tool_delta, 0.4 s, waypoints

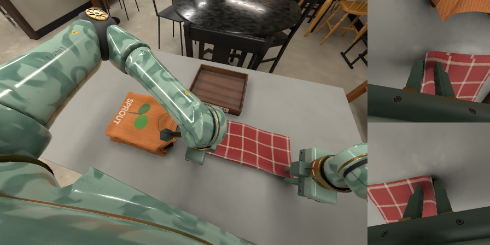R 310 436 94, 6 98 18, -31 19 -93, 20. L 48 438 177, 7 98 17, 31 -18 93, 20. Base. Camera 456, 0 84 54, 100 0 0

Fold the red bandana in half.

R500503488491500500503 L500498488509500500503 B500500500
